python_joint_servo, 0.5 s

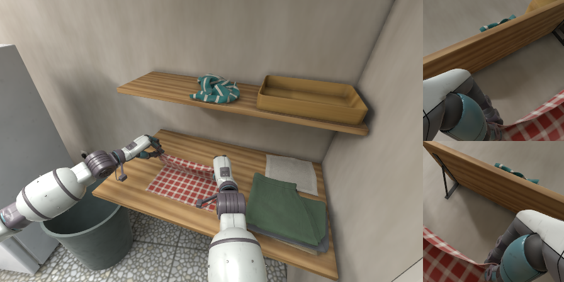R joints 40 33 -21 94 38 -16 0, 856 -226 924, 69 26 -68, 64 23 74, 0, tips 22 47 154, 30 63 155, 6 60 155. L joints 44 23 -30 96 7 -22 25, 861 67 932, 69 -27 -67, -63 25 -74, 0, tips 21 -47 154, 31 -63 155, 6 -61 154. Torso joints 501. Base. Camera 246 -393 1504, 78 26 -57, 33 -94 2
right.servo_j([0.691, 0.582, -0.372, 1.645, 0.665, -0.281, 0.004])
right.gripper.move(0.000)
right.move_thumb(0.022, 0.047, 0.154)
right.move_index(0.030, 0.063, 0.155)
right.move_middle(0.006, 0.060, 0.155)
left.servo_j([0.768, 0.401, -0.523, 1.667, 0.117, -0.382, 0.428])
left.gripper.move(0.000)
left.move_thumb(0.021, -0.047, 0.154)
left.move_index(0.031, -0.063, 0.155)
left.move_middle(0.006, -0.061, 0.154)
torso.move(0.501)
base.move(0.000, 0.000, 0.000)

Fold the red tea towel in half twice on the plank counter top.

right.servo_j([0.717, 0.581, -0.374, 1.642, 0.669, -0.292, 0.006])
right.move_thumb(0.023, 0.065, 0.148)
right.move_index(0.029, 0.051, 0.151)
right.move_middle(0.006, 0.055, 0.152)
left.servo_j([0.796, 0.403, -0.528, 1.660, 0.129, -0.390, 0.426])
left.move_thumb(0.023, -0.066, 0.148)
left.move_index(0.029, -0.051, 0.151)
left.move_middle(0.006, -0.058, 0.152)
